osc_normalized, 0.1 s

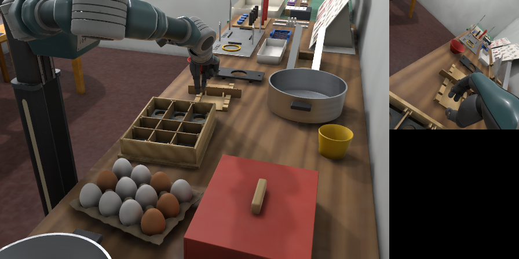R 428 69 85, -1 4 -100, -11 99 4, 20, tips 15 29 124, 24 64 126, 6 64 125, -10 40 66, -22 39 59. Base. Camera 747 -964 566, -27 82 -50, 95 31 0

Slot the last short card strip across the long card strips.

[0.021, 0.138, -0.003, -0.006, -0.003, 0.006, 0.58, 0.000, 0.000, 0.000, 0.000, 0.000, 0.000, 0.000, 0.000, 0.000, 0.000, 0.000, 0.000, 0.000, 0.000, 0.000, 0.000, 0.000, 0.000]
